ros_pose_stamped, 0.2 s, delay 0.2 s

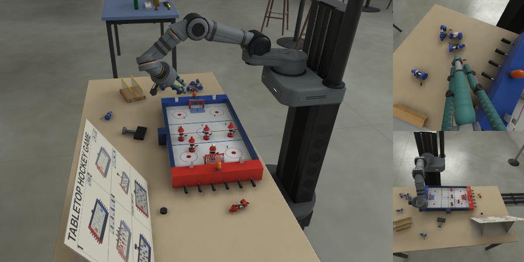R 519 -148 50, -54 -51 -67, -84 40 37, 29. Base. Camera 723 1248 739, -16 -82 -55, -98 19 1
pose: {position: {x: 0.5189, y: -0.1478, z: 0.0500}, orientation: {x: 0.547, y: -0.733, z: 0.047, w: 0.402}}
gripper: {position: 0.0290}
base: {forward: 0.0000, left: 0.0000, turn_left: 0.000}

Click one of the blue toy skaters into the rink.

pose: {position: {x: 0.5190, y: -0.1467, z: 0.0593}, orientation: {x: 0.548, y: -0.733, z: 0.048, w: 0.400}}
gripper: {position: 0.0214}
base: {forward: 0.0000, left: 0.0001, turn_left: 0.000}
